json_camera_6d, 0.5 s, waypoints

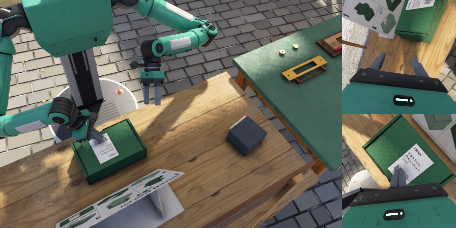R -276 92 1198, 45 50 74, 1 82 -57, 0. L -75 -49 1238, -1 99 11, -57 -9 82, 77. Camera 1935, 5 -56 -83
{"right": {"position": [-0.276, 0.092, 1.198], "rotation": [0.895, -0.260, -0.364, 0.009, 0.824, -0.566], "gripper": 0.000}, "left": {"position": [-0.075, -0.049, 1.238], "rotation": [-0.824, 0.055, -0.563, -0.566, -0.095, 0.819], "gripper": 0.077}}

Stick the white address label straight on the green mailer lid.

{"right": {"position": [-0.346, 0.093, 1.129], "rotation": [0.874, -0.227, -0.429, -0.069, 0.817, -0.572], "gripper": 0.065}, "left": {"position": [-0.076, -0.049, 1.237], "rotation": [-0.824, 0.055, -0.563, -0.566, -0.094, 0.819], "gripper": 0.077}}
